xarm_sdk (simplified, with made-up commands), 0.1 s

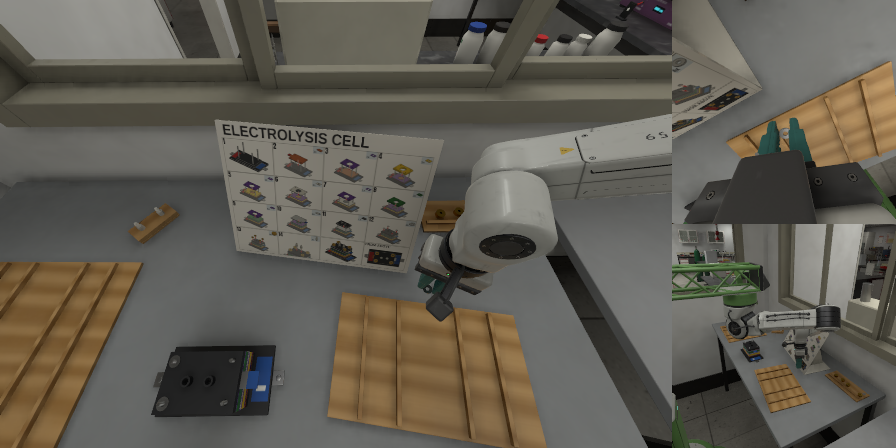R 648 21 99, 0 0 -100, -40 -91 0, 17. Base. Camera 511 197 528, 52 2 -85, 3 -100 0
arm.set_servo_cartesian([647.9, 20.9, 98.9, -180.0, 0.0, -23.8])
arm.set_gripper_position(155)
base.move(0.0, 0.0, 0.0)

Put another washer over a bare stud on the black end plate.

arm.set_servo_cartesian([624.6, 69.2, 106.5, -180.0, 0.2, -23.8])
arm.set_gripper_position(125)
